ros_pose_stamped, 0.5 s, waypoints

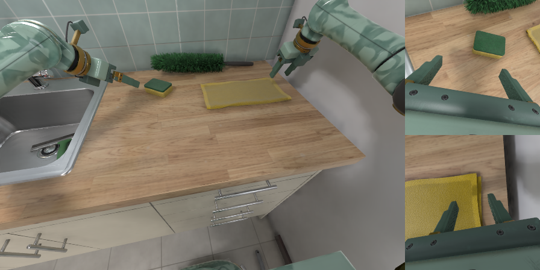R 693 -419 975, 36 3 -93, 8 -100 0, 57. L 696 163 1006, 57 -42 -71, -60 -80 0, 110. Camera 189 -14 1264, 64 -12 -76, -18 -98 0
right_pose: {position: {x: 0.6934, y: -0.4189, z: 0.9747}, orientation: {x: -0.982, y: -0.039, z: -0.184, w: 0.008}}
right_gripper: {position: 0.0573}
left_pose: {position: {x: 0.6963, y: 0.1627, z: 1.0057}, orientation: {x: 0.876, y: -0.293, z: 0.365, w: 0.120}}
left_gripper: {position: 0.1100}

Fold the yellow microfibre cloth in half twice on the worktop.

right_pose: {position: {x: 0.6854, y: -0.4225, z: 0.9292}, orientation: {x: -0.977, y: 0.019, z: -0.207, w: 0.045}}
left_pose: {position: {x: 0.6962, y: 0.1623, z: 1.0056}, orientation: {x: 0.876, y: -0.293, z: 0.365, w: 0.120}}
